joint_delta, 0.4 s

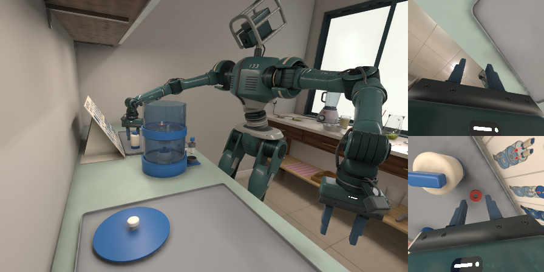R joints 68 45 -86 51 -95 72 -49, 554 -421 37, 0 0 -100, 82 -58 0, 42. L joints 91 70 -122 56 -70 64 6, 429 617 84, 1 0 -100, 42 -91 1, 46. Torso joints 430. Base. Camera 913 715 407, -59 -75 -28, -80 60 6

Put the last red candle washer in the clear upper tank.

R483484501469502482485500 L500500500500500500500500
